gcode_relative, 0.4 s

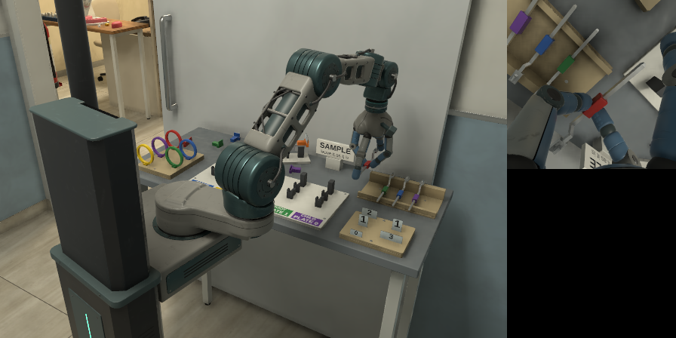R 588 -197 99, 1 0 -100, -16 99 0, 6, tips 0 -12 156, 108 0 150, 0 13 157, -109 0 150. Base. Camera -541 -725 682, 68 58 -45, 65 -76 1

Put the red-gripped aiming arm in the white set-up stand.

G91 G1 X-34.9 Y43.6 Z25.0 A0.0 B0.0 C0.0 S0.0
M100 (index) -4.5 0.0 3.5
M100 (ring) 3.5 0.0 2.4
